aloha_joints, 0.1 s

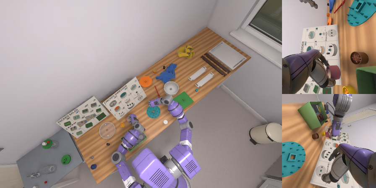R joints 53 45 -4 91 76 -79 -82, 570 -327 187, 58 -10 -81, 17 99 1, 32, tips 16 14 124, 15 79 126, 6 44 74, -10 40 66. L joints 89 7 -85 85 15 -81 26, 590 -53 120, 45 51 -73, -76 65 -1, 25, tips 15 -18 124, 15 -73 126, 7 -44 65, -10 -42 57. Torso joints 480. Base. Camera 202 -55 1471, 36 -17 -92, -61 -79 -9
[1.554, 0.116, -1.491, 1.482, 0.269, -1.409, 0.461, 0.27, 0.015, -0.018, 0.124, 0.015, -0.073, 0.126, 0.007, -0.044, 0.065, -0.010, -0.042, 0.057, 0.927, 0.787, -0.073, 1.592, 1.326, -1.386, -1.437, 0.33, 0.016, 0.014, 0.124, 0.015, 0.079, 0.126, 0.006, 0.044, 0.074, -0.010, 0.040, 0.066, 0.480, 0.000, 0.000, 0.000]

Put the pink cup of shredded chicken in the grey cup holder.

[1.564, 0.238, -1.465, 1.722, 0.299, -1.528, 0.459, 0.12, 0.016, -0.036, 0.120, 0.017, -0.055, 0.121, 0.007, -0.045, 0.063, -0.010, -0.043, 0.056, 0.926, 0.786, -0.075, 1.592, 1.324, -1.385, -1.436, 0.33, 0.016, 0.014, 0.124, 0.015, 0.079, 0.126, 0.006, 0.044, 0.074, -0.010, 0.040, 0.066, 0.480, 0.000, 0.000, 0.000]
